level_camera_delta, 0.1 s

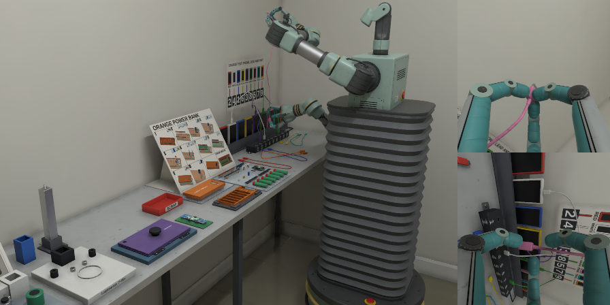R 204 487 2192, -80 35 49, 1 -81 58, 36, tips 0 -26 132, 23 13 133, -23 13 133. L 193 -10 2198, -77 -42 48, 36 -91 -23, 9, tips 0 6 131, 14 -7 132, -14 -8 132. Base. Camera 679, 0 29 96, 100 0 0

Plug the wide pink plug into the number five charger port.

R500500499500500500501t500500500i500500500m499500500 L499500500500500500491t500490493i473510475m527510476 B500500500
